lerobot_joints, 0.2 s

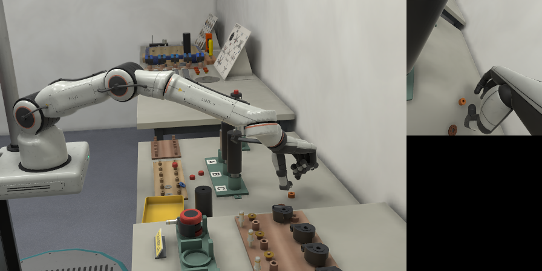R joints 27 64 45 -115 -65 100, 855 -239 51, 22 -6 -97, 71 70 12, 19, tips 24 38 155, 24 95 156, 9 62 106, -14 57 94, -30 56 84. Torso joints 397. Base. Camera 425 -1483 701, 11 93 -35, 99 -13 -3
{"j1.pos": 26.8, "j2.pos": 63.9, "j3.pos": 44.5, "j4.pos": -114.9, "j5.pos": -64.5, "j6.pos": 100.3, "grip.pos": 14, "thumb_x.pos": 24.5, "thumb_y.pos": 38.1, "thumb_z.pos": 154.8, "index_x.pos": 24.4, "index_y.pos": 94.6, "index_z.pos": 156.4, "middle_x.pos": 8.7, "middle_y.pos": 61.6, "middle_z.pos": 105.5, "ring_x.pos": -14.0, "ring_y.pos": 57.1, "ring_z.pos": 93.6, "little_x.pos": -30.1, "little_y.pos": 55.6, "little_z.pos": 84.3, "t1.pos": 397.1, "forward.pos": 0.0, "left.pos": 0.0, "turn_left.pos": 0.0}

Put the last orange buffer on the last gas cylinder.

{"j1.pos": 26.4, "j2.pos": 66.7, "j3.pos": 38.1, "j4.pos": -119.7, "j5.pos": -67.6, "j6.pos": 115.1, "grip.pos": 13, "thumb_x.pos": 24.5, "thumb_y.pos": 38.2, "thumb_z.pos": 154.9, "index_x.pos": 24.4, "index_y.pos": 94.5, "index_z.pos": 156.3, "middle_x.pos": 8.9, "middle_y.pos": 61.9, "middle_z.pos": 105.2, "ring_x.pos": -14.0, "ring_y.pos": 57.3, "ring_z.pos": 92.9, "little_x.pos": -30.2, "little_y.pos": 55.6, "little_z.pos": 84.0, "t1.pos": 397.1, "forward.pos": 0.0, "left.pos": 0.0, "turn_left.pos": 0.0}
